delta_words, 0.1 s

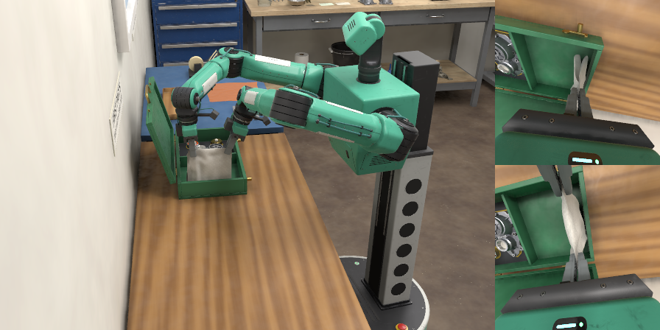R -196 901 1745, 7 100 6, 13 5 -99, 4. L -76 900 1761, -39 92 0, 12 5 -99, 4. Base. Camera 1064, 0 48 88, 100 1 0

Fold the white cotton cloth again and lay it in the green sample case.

R left 1 down 32 away 18 tipaway 2 close 2 L left 1 down 32 away 17 tipaway 2 close 2 B500500500
